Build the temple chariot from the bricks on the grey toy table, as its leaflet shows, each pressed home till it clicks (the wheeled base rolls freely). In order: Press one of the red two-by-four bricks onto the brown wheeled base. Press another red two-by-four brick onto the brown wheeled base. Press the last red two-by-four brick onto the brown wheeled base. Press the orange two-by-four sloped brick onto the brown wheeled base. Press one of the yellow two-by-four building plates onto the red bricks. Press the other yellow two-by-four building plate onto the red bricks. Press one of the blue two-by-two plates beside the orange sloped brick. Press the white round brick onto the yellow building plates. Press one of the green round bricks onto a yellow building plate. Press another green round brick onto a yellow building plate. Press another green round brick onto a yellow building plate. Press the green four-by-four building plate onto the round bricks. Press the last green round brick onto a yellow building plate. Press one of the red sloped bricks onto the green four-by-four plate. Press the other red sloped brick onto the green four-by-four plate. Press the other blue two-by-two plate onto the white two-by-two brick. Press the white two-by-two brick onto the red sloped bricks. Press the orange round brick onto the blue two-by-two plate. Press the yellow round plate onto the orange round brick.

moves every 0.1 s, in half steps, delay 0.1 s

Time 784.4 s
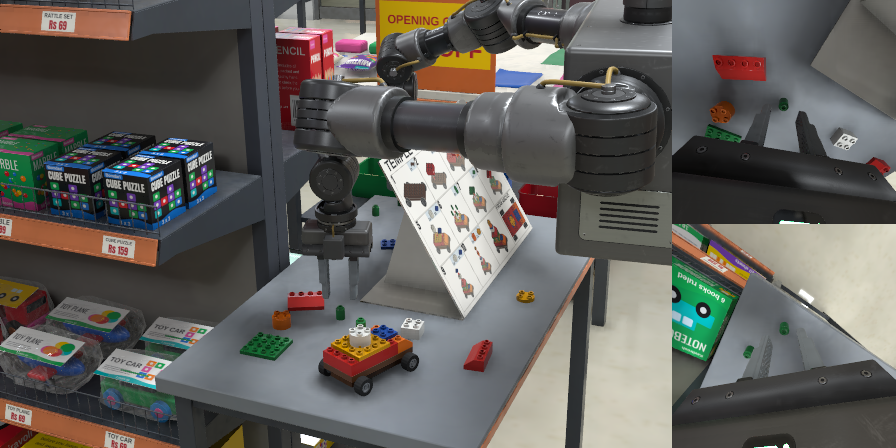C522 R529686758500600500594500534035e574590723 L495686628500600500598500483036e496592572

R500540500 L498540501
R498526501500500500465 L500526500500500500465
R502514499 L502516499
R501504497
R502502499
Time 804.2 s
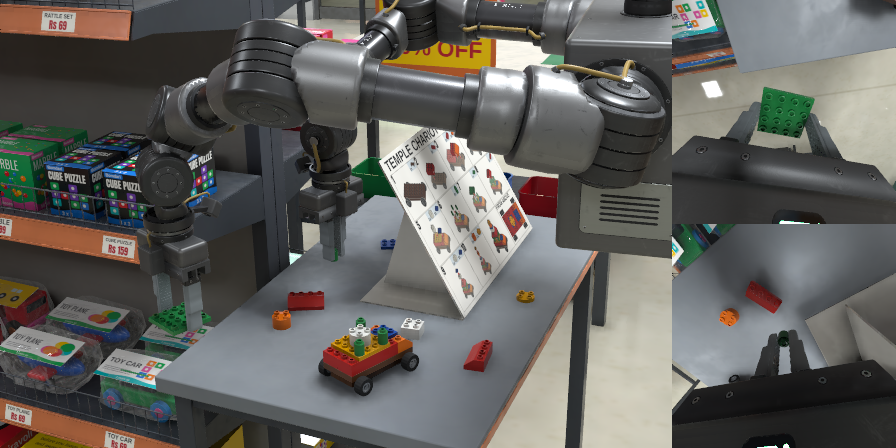C522 R493671635500600500565500576014e531577679 L439661565500600500567500426063e480564526

R502490379500460500500e470484400
R503492381500460500500e474492401
R502490379500460500500e479494397
R504494378500458500500
R505498385500460500500
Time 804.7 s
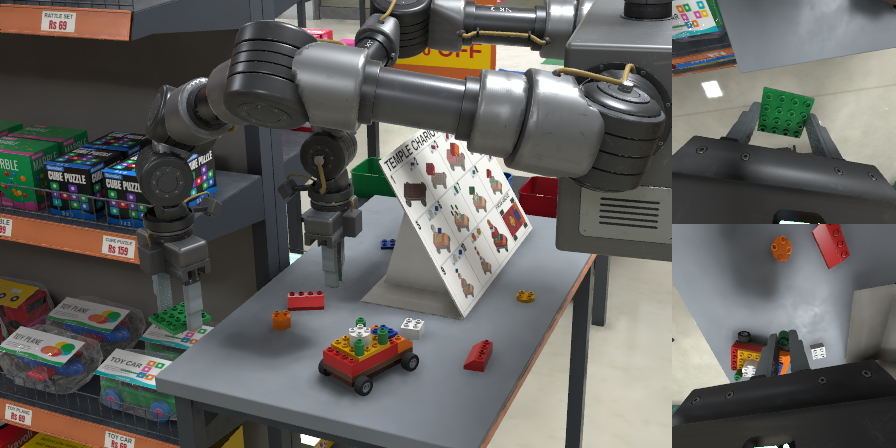C522 R494669605500600500535500594014e524574654 L439661565500600500567500426063e480565525

R502502394498464501500
R503510413498470501500
R501518437500476500500
R502522456500482500500
R500514478
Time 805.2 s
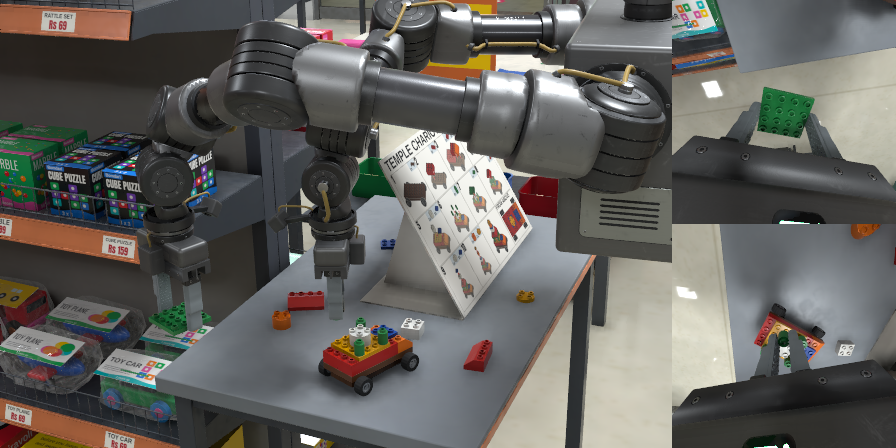C522 R494671582500600500508500600014e523576631 L439661565500600500567500426063e480565525

hold
hold
R501500502
hold
hold
hold
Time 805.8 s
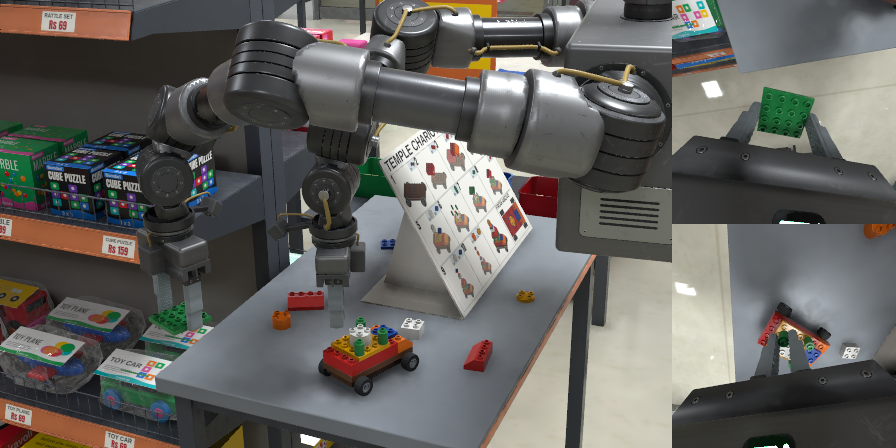C522 R494673581500600500506500600014e523577628 L439661565500600500567500426063e480565525

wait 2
R501518502
R501534502
R501534502
R500518500
R500508500
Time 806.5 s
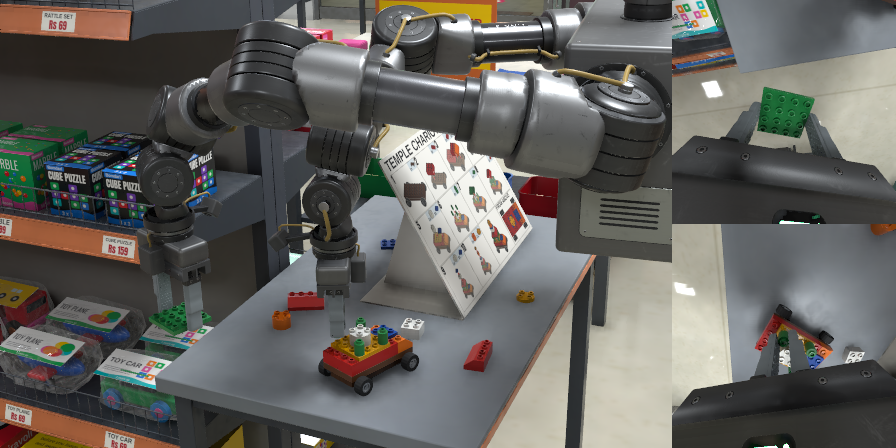C522 R494678581500600500506500600014e523581628 L439661565500600500567500426063e480565525

R502508499
R500512500
R500514500
R501512502
R501508502
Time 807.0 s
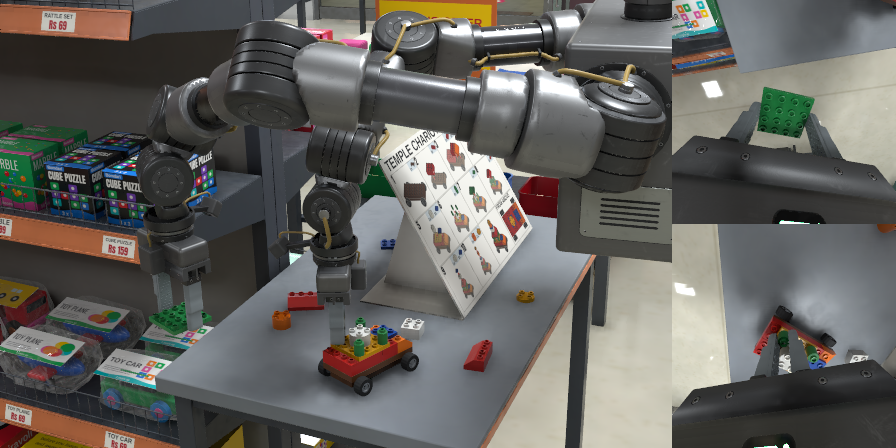C522 R494680581500600500506500600014e523583628 L439661565500600500567500426063e480565525

hold
hold
R500504500
R501502502
R501500502
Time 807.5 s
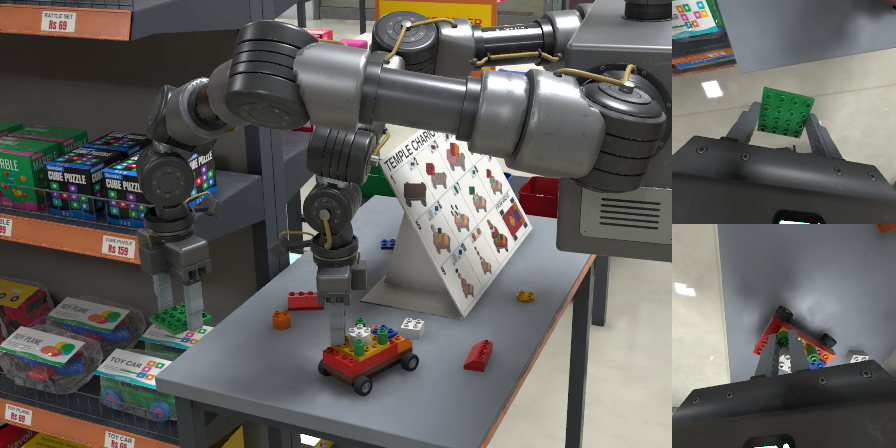C522 R494680581500600500506500600014e523583628 L439661565500600500567500426063e480565525

R501500502500500500512
hold
R498498501
hold
R500498500
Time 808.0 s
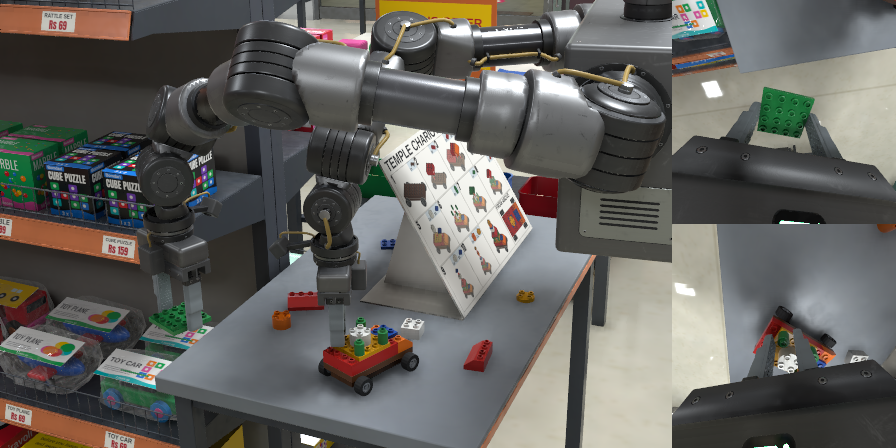C522 R494680581500600500506500600026e523583628 L439661565500600500567500426063e480565525

hold
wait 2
R500472500
R498448507500502500540
R491444538500522500540
R485462572500544500540 L507500502
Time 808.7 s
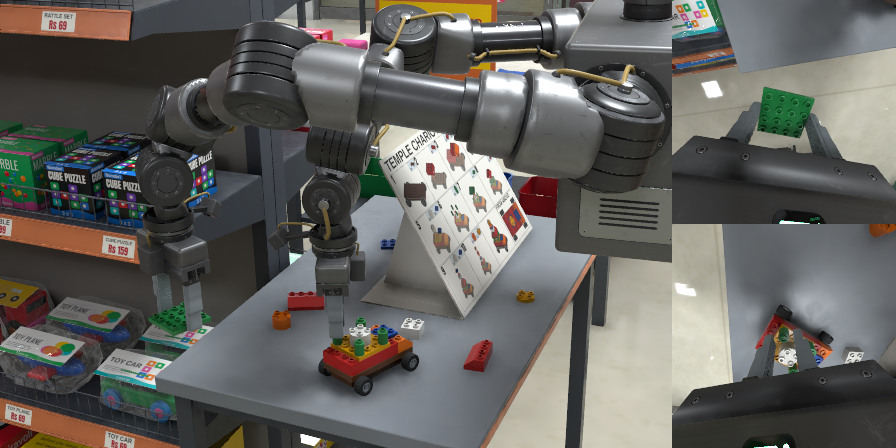C522 R494675581500600500506500600026e523579629 L439661565500600500567500426063e480565525

R479488600500560500540 L529502508
R476508610500564500529e502508587 L555504515
R475520613499566498500 L583506521
R476520610500566500500 L601506523
R475522613500568500500 L615508526
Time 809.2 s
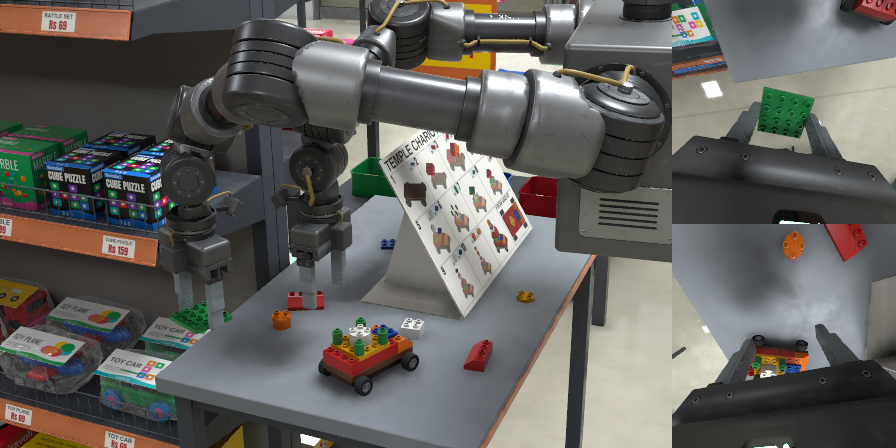C522 R489672604500600500551500586084e523578649 L448662568500600500567500426063e480563522

R475522613500568500500 L618510527
R476524610500568500500 L620510528
R477524601500568500500 L618510527
R481528584500568500500 L620512527e502504538
R485530566500566500500 L617514525e503504546
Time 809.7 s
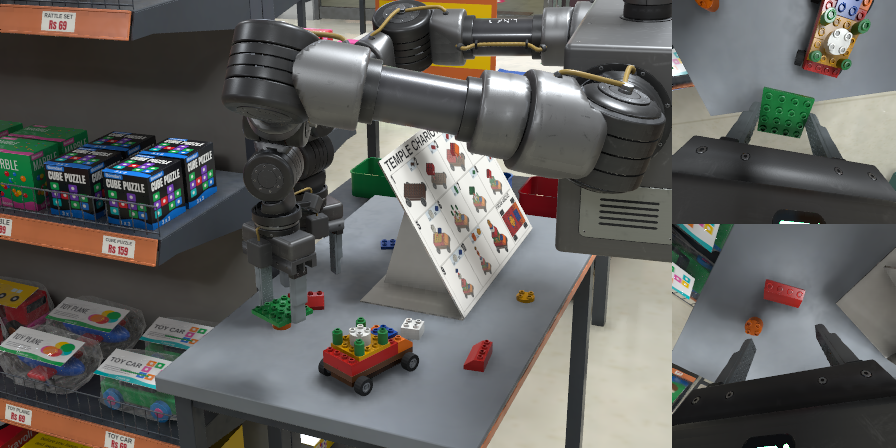C522 R483678632500600499591500542084e526585667 L477664575499600500567501426063e480563522

R491534542502554499500 L604518524
R495534526502540499500 L585526521
R497524510501524502500 L558532512
L533534507
L514522503
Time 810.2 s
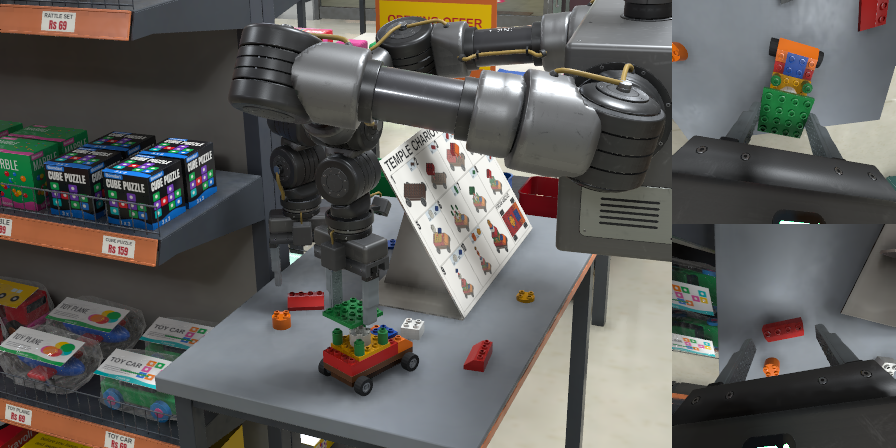C522 R480686642500600500600500501084e528593671 L501670580500600500567500426063e481567533

R500498500
L500500500
hold
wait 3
L500506500500502500500
L499510503
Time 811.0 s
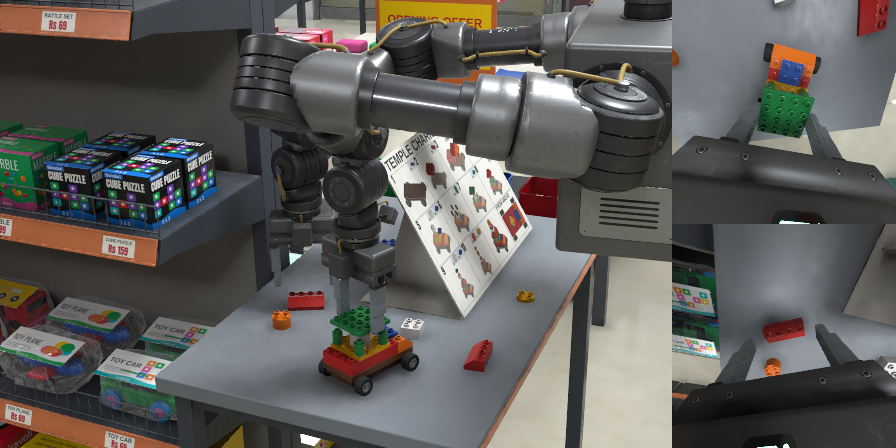C522 R480686642499600500600501500084e528593671 L503673580500600500567500426063e481569535

L499512503500502500500
L499510503
L500508500
L502508499
L502516499
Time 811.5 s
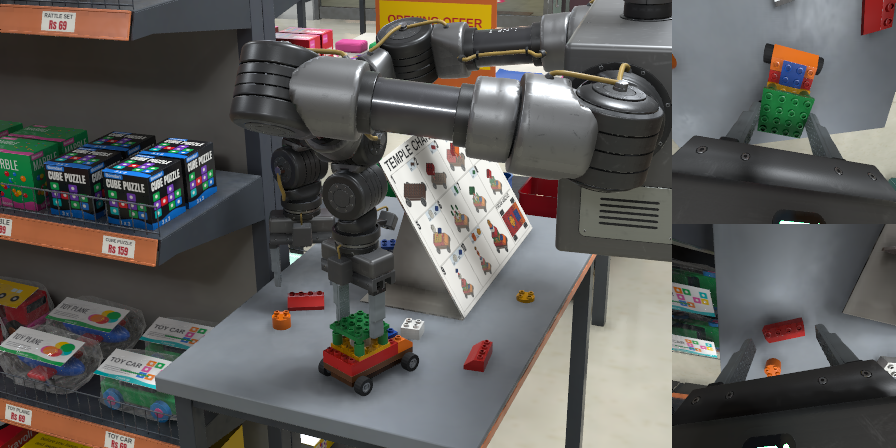C522 R480686642499600500600501500084e528593671 L502675581500600500566500425063e480572535

L500524500
L499524498
hold
hold
hold
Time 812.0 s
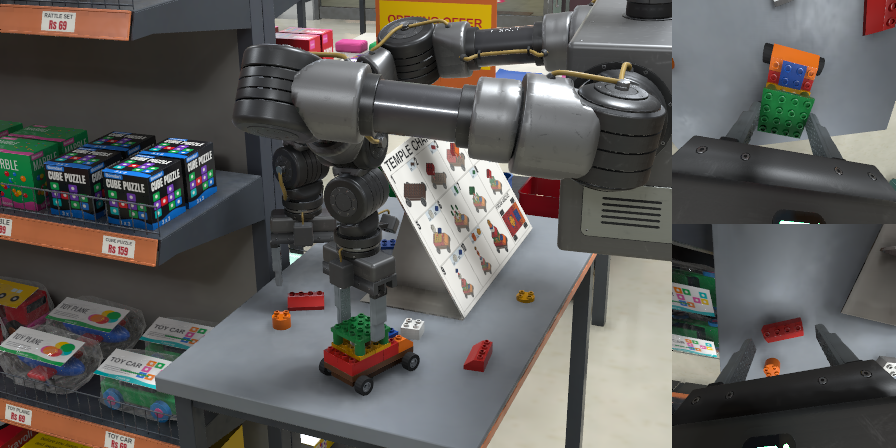C522 R481685642499600500600501500084e528593671 L503677581500600500566501425063e480573535

hold
R495520498 L499510498
R492538497 L499504498
R495546498501498497500 L499502498
R497534499502498499460 L499500498499500498512
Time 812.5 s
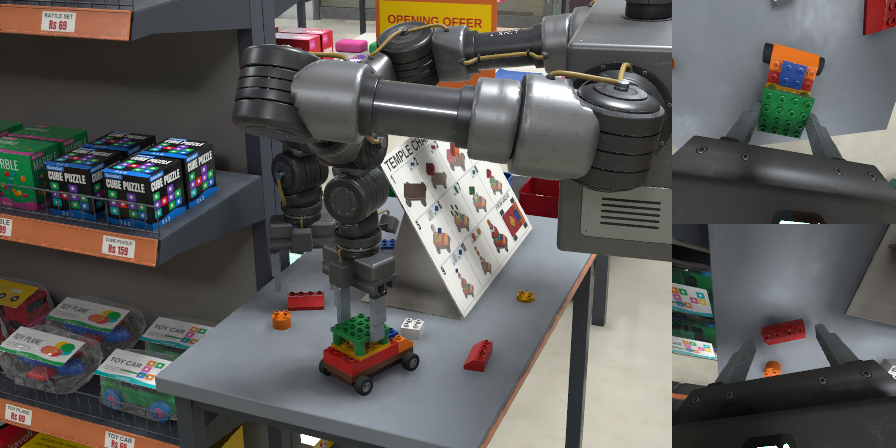C522 R480689642500600500600500500084e528595670 L503677581500600500566501425063e480573535

R500520500500500500460
R500510500500500500460
R500504500500500500460
R502504499500500500490
R502504499500500500490
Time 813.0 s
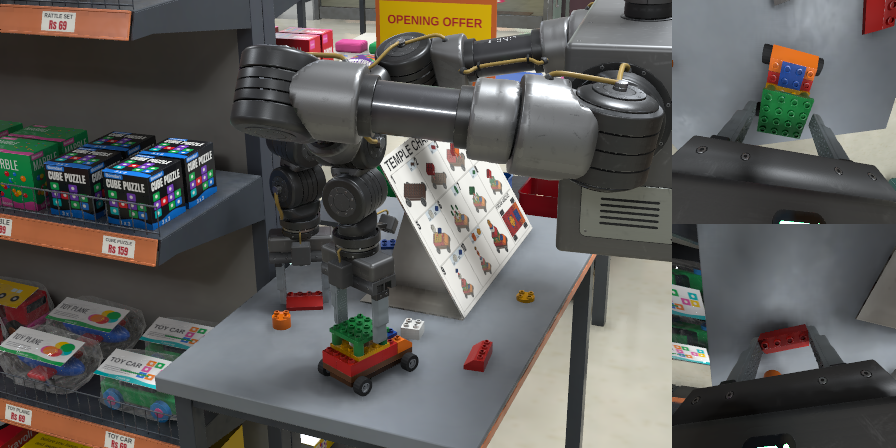C522 R479694642500600500600500501063e528599667 L503676581500600500566500425075e480573535

R500504500500500500490
hold
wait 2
R500476500 L500476500
R501446497500496500500 L500452496
R503420492500478500500e499436515 L499436475
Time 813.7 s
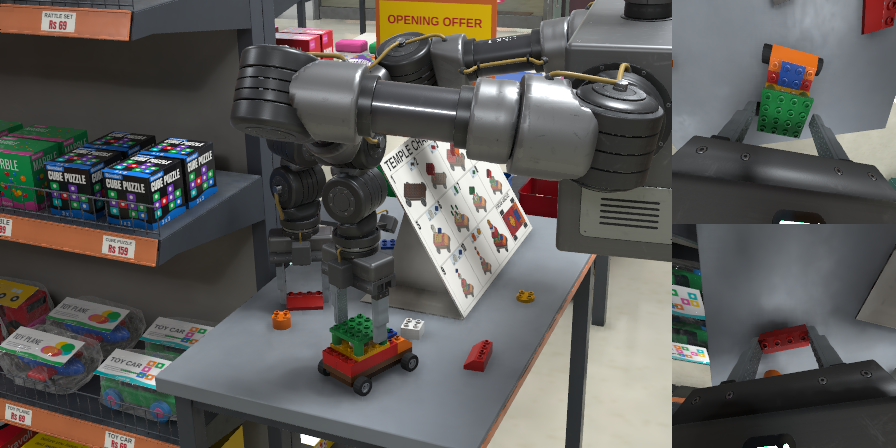C522 R479693642500600500600500501062e528598668 L503675581501600500566500425075e480572535

R511414483500456500500 L499442449
R516420464500440500500 L499458421e501458425
R520438447500436500500e495428487 L498478402
R526456434499432498500e492436469 L497490394
R530470428499432498500e491456467 L497494392
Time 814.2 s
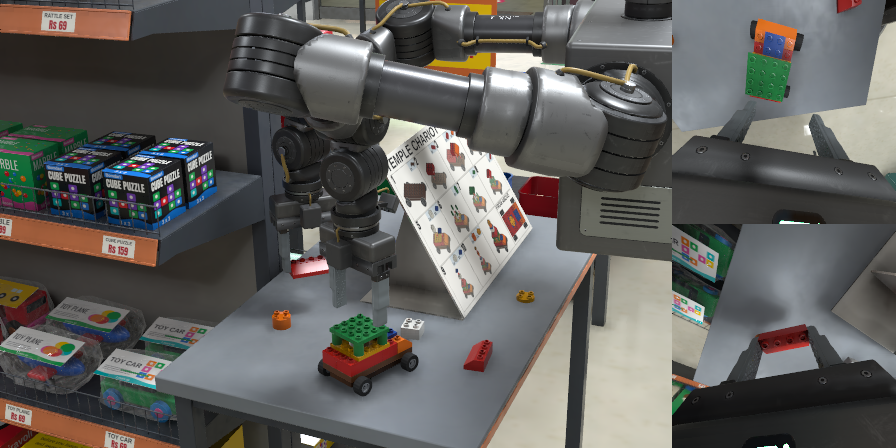C522 R482674635499600500593501537062e527581669 L502663567500600500566500425075e481561520

R533482425499432498500e491474461 L498494396
R532484423500432500500 L497492398498500501500
R534488422500432500500 L500496412
R534486421500432500500 L499494425
R532488421500432500500 L500496444
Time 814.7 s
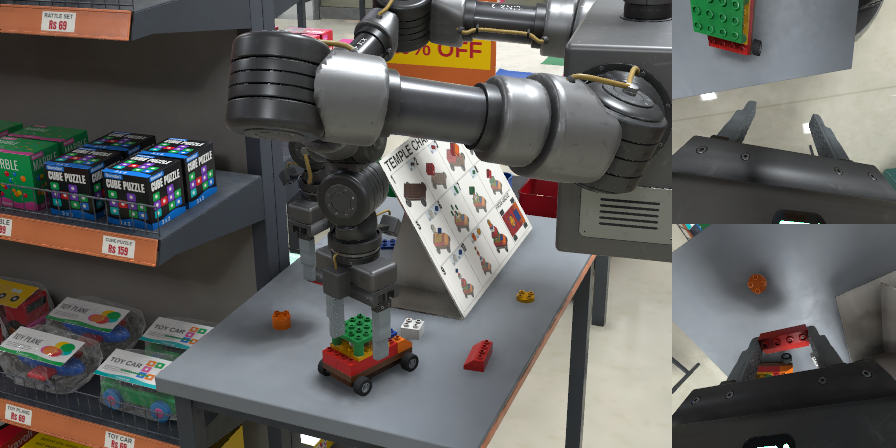C522 R490669617500600500556500583062e525573659 L502662541500600500566500425075e484561492

R534490421500432500500e493490449 L499498458
R532488423498432501500 L500500477
R532490423499432498500
R529492431499432498500
R527498438500432500500
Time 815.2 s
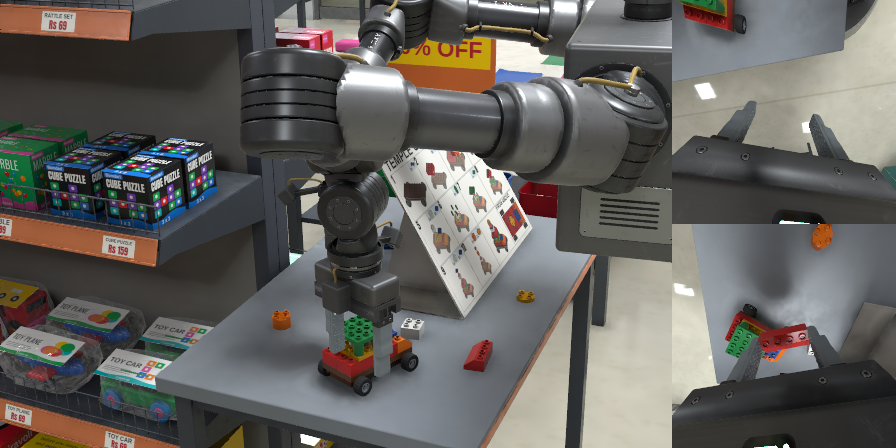C522 R498666597500600500499500600062e524569646 L501661532500600500566500425075e488561481

R522502446500432500500
R519508454500434500500
R515518466498440501500
R510526477498450501500
R506522487500470500500
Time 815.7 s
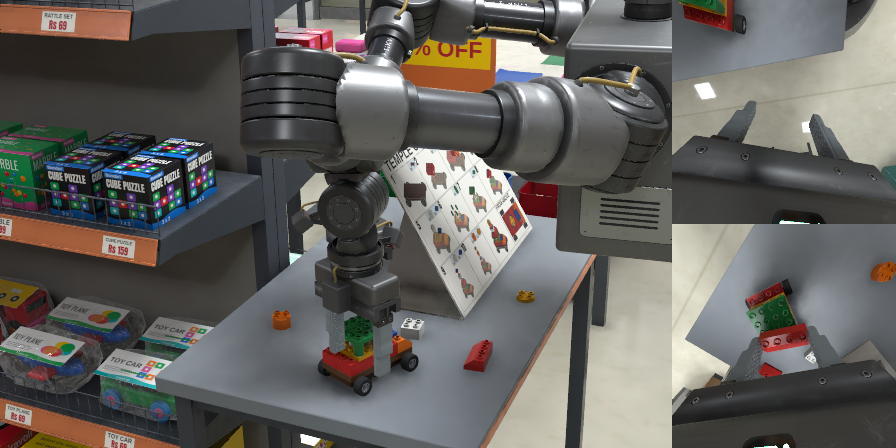C522 R504667584500600500445500583062e524567634 L502661532500600500566500425075e488561482

hold
hold
hold
R501500502500500500500
hold
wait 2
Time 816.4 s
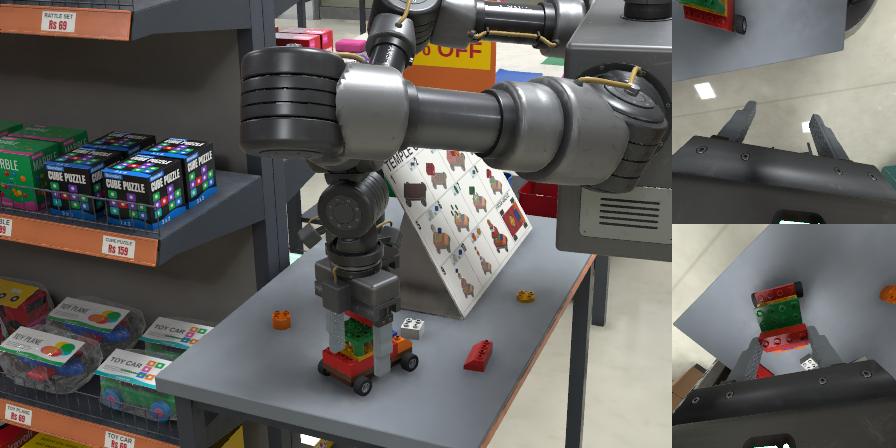C522 R504670582500600500434500575062e524568632 L501661532500600500566500425075e488561482

R502502499497498503500
R501504497494498507500
R501506497493498505500
R502506499
R500508500
R500510500
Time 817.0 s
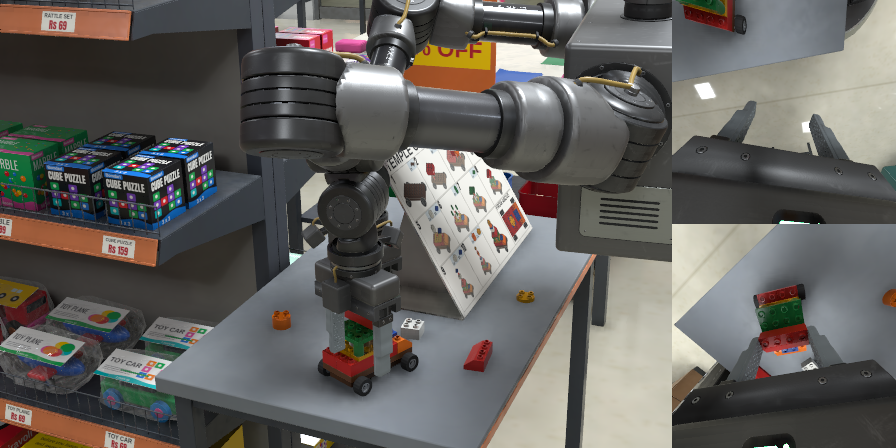C522 R505671582497600497433501574062e523569634 L502661532500600500566500425075e488561482

R500518500
R501528502
R503528501500500500500
hold
R500522500
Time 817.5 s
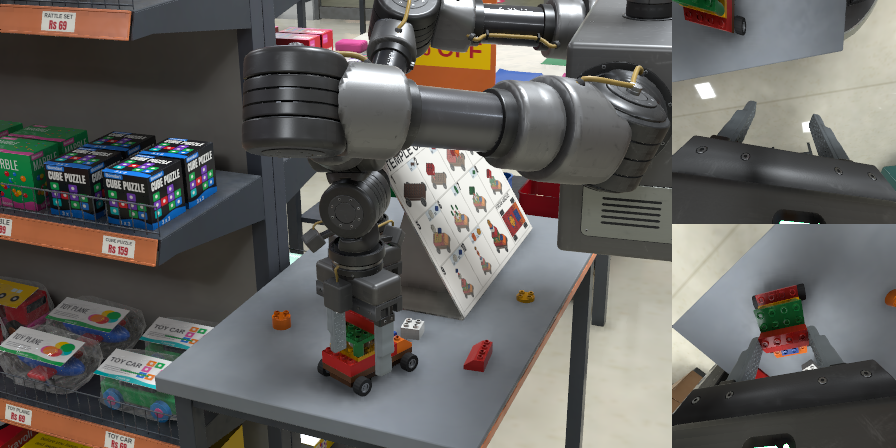C522 R505673582497600497434500575063e523571634 L502661532500600500566500425075e487561482

hold
hold
R503512501
R503502501
R501500502
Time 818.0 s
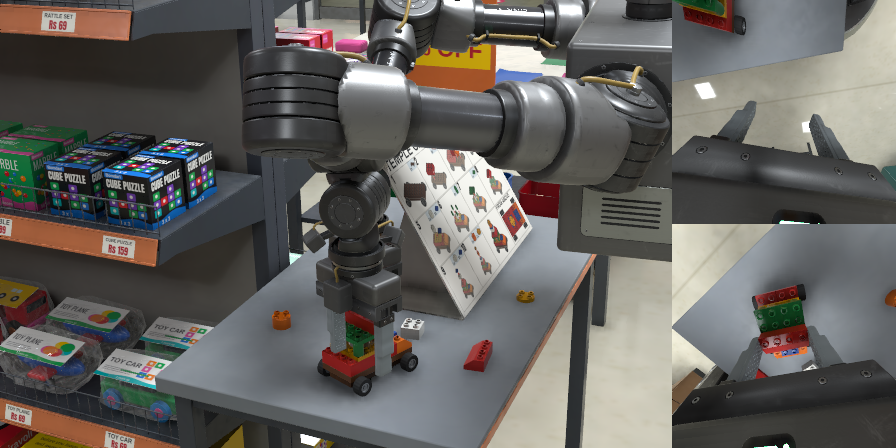C522 R504673582496600497434500575062e523571634 L502661532500600500566500425075e487562482

R500500500500500500512
hold
R503498501
hold
hold
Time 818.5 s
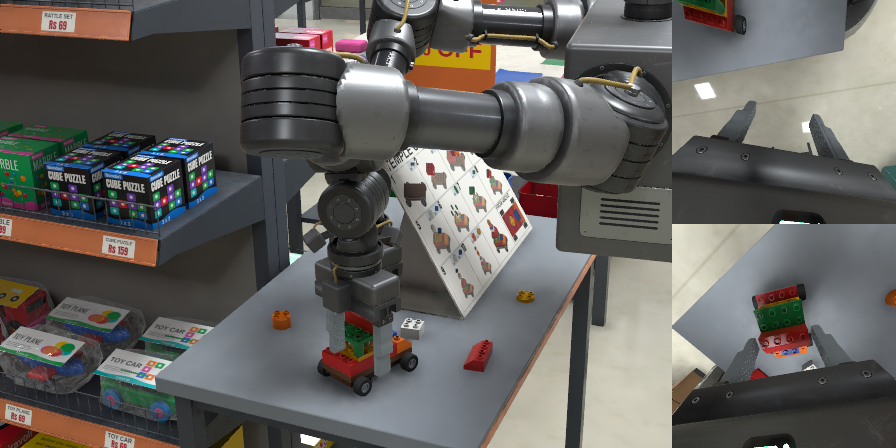C522 R505673582496600497434500575074e523570634 L502661532500600500566500425075e488561481

hold
R498472501 L500500500
R497448508500500500477 L501500504500502500509
R486446542502506499500 L509502524500510500500
R477468580501512497500 L520506550500518500500
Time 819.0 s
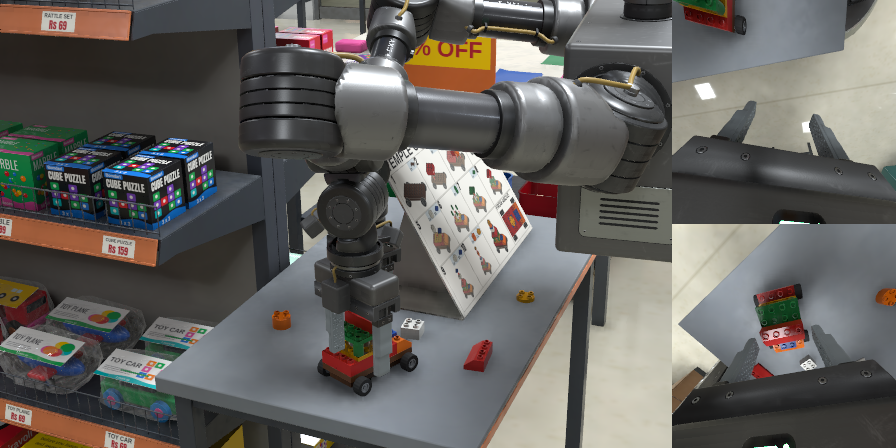C522 R504666583496600497434500575074e524567635 L502661532500600500565500424075e487561482

R467488609499516498500 L530510578500528500500e468496607
R464502617499518498500 L534510594500534500500
R464510617502518499500 L540512603500538500500
R467514614502518499500 L546512602500540500500
R471516612502520499500 L555514597500540500500e496510643
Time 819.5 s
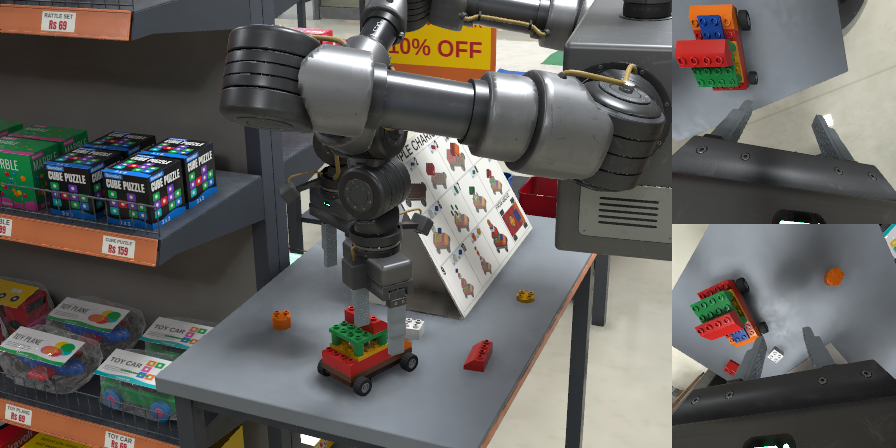C522 R496665610497600498445500584051e526564655 L510664554500600500542500409084e481562508

R474516615500520500500 L564514593502538499500e511510644
R483518618500520500500 L574514587502538499500
R491518621500520500500 L584512579500538500500
R503518619502520499500 L591514568500540500500
R513518617502518499500 L595518562500538500500
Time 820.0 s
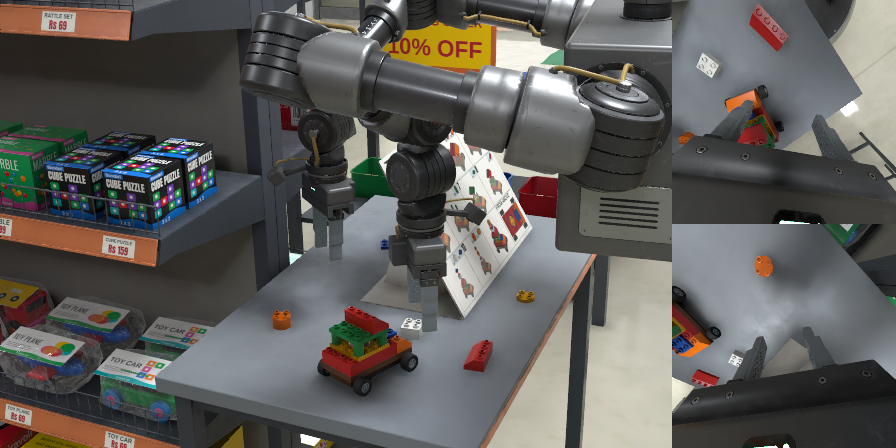C522 R491669639498600498461501592051e531567674 L527667575500600499510499400084e484565544

R523518615502518499500 L593532556502538499500
R531518614501520497500 L584546551502538499500
R543518612501520497500 L564558537500538500500e544558581
R550518607500520500500e560518584 L542562525500536500500e529564553
R557516602500518500500e567520584 L520556512502528499500e510568515
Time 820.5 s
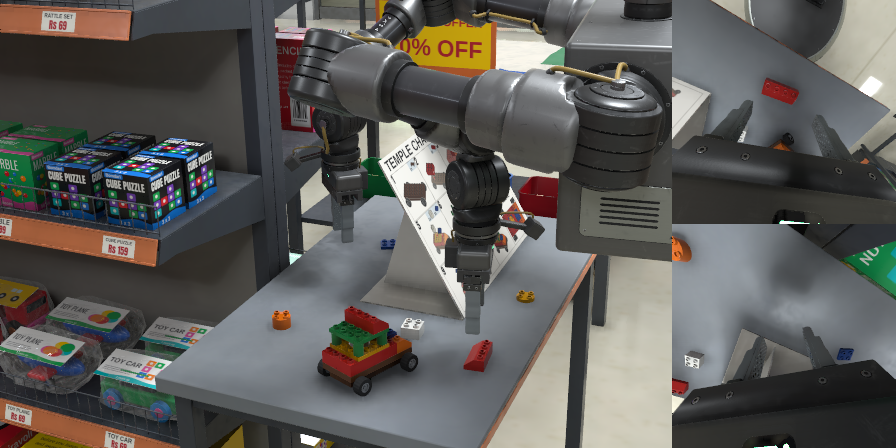C522 R498674668499600499477500597051e541570694 L547678588500600499477499403084e496576572

R561518601501518497500 L508546503502520499500e493570494
R560522599501518497500e571524571 L502526499e497546493
R559526597502520499500e574534568 L499510498e499520496
R555528588500520500500
R545530573500516500500
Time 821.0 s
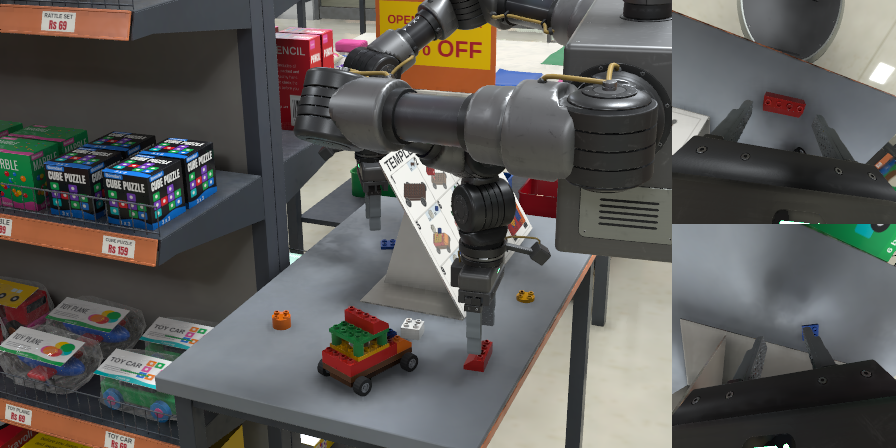C522 R513679693499600500493500600051e558576713 L549686588500600500465500406084e497589574

R531532552500512500500
R518530530502508499500 L499500498
R510520513
R501508504500502500500
hold
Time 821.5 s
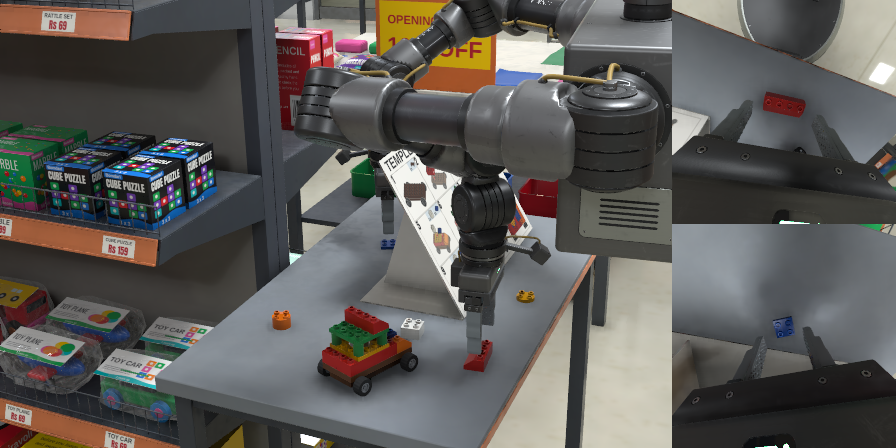C522 R519686703500600500501500600051e567581719 L549686589500600500465500406084e497589574

hold
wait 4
R499498498
hold
hold
R500500500
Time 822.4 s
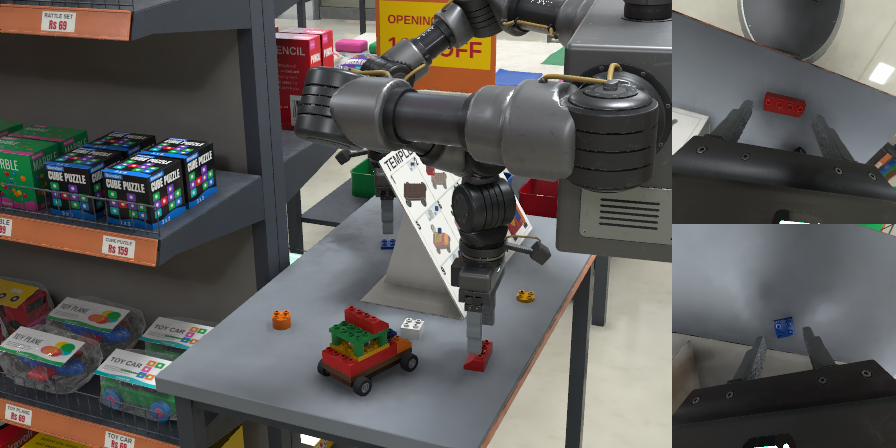C522 R519686702500600500501500600051e567581719 L549686589500600500465500406084e497589574

hold
R502514499 L500510500
R504536499 L501528497500502500500
R504550499 L501540497
R503544501 L500540500
R500530500500500500460 L500528500500500500460
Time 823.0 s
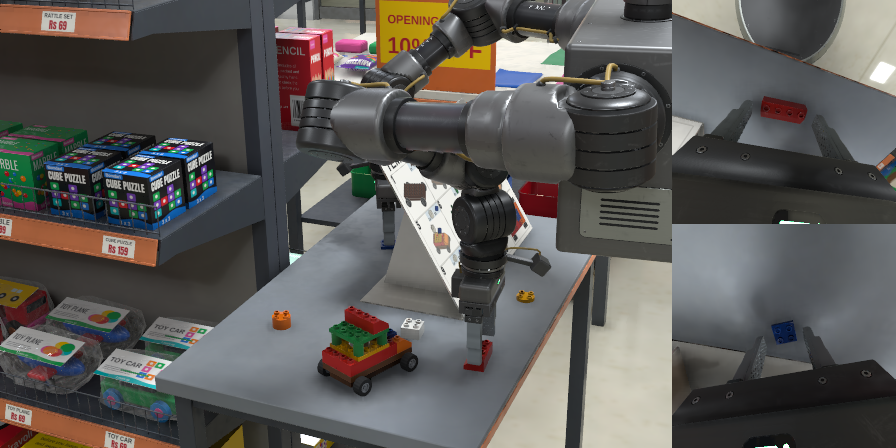C522 R519693702500600500501500600051e566585719 L549691588500600500465500406084e497593574

R500516500500500500460 L500516500500500500460
R500506500500500500460 L502506499500500500460
R500502500500500500460 L500502500500500500460
R500500500500500500467 L502502499500500500490
L500502500500500500490
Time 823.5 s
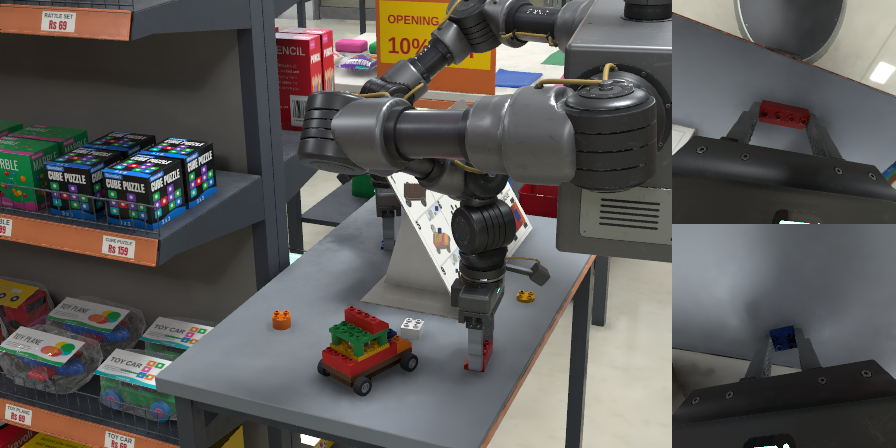C522 R519696702500600500501500600031e565588718 L549694589500600500465500406062e497597573

L500502500500500500490
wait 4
R500476500 L500474500
R502454499500498500500 L499444498500496500500
R500446496500488500500 L495418498500484500500
R501456491500476500500 L488412496500470500500
R498462488500468500500e505482502 L472416494500462500500
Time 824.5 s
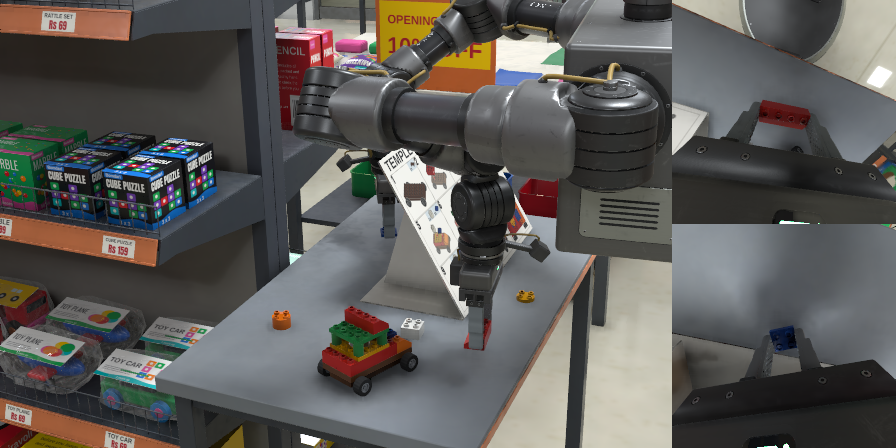C522 R519688702500600500496500600031e566583719 L549683588500600500471500404062e497588573

R495466487500464500500 L453426490500460500500
R497472486501464497500 L435444487500458500500
R495472487502464499500 L423460485500458500500
R498476488500464500500 L417474481500458500500e460466413
R498478488500464500500 L413480480500460500500e467472414
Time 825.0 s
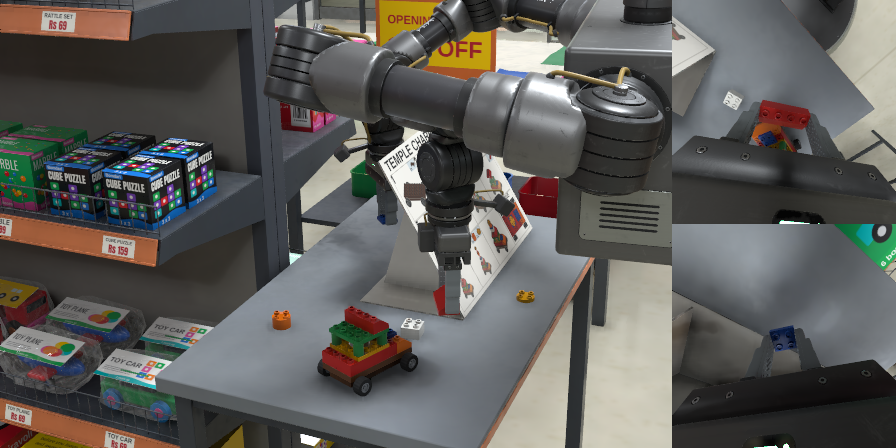C522 R519680699500600500466500594031e566578719 L534668585500600500506500400062e489572560

R498480490499464498500 L414482482500460500500
R500480489500464500500 L411482481498458501500
R498478490500466500500 L413482480500458500500
R499480492500468500500 L417484481500460500500
R500488494499478498500 L427494483500460500500
